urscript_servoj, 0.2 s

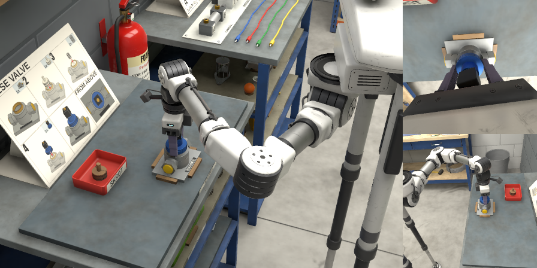R joints -64 93 79 123 -99 -97 -53, 637 15 972, 0 0 -100, -12 -99 0, 57. Torso joints 640. Base. Camera 480 1257 1997, 6 -78 -62, -100 -7 0
servoj([-1.1140, 1.6244, 1.3859, 2.1491, -1.7193, -1.6966, -0.9253])
rq_move(124)
set_torso([0.640])
set_base([0.000, 0.000, 0.0000])

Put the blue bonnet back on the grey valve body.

servoj([-1.1060, 1.6026, 1.3728, 2.1479, -1.7078, -1.7206, -0.4775])
rq_move(152)
set_base([0.000, 0.000, 0.0001])
